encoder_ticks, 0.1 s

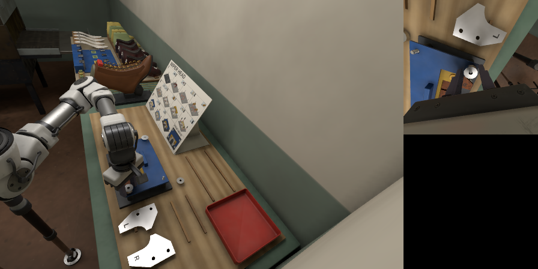R joints -59 98 69 139 69 97 -33, 528 -62 90, 0 0 -100, -77 -64 0, 36. Torso joints 572. Base. Camera 533 -443 649, 39 65 -65, 91 -40 15
1376,3162,2833,3630,2832,3153,1677,36,572,0,0,2048

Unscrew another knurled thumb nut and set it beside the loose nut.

1371,3172,2838,3629,2829,3142,1773,0,572,0,0,2048
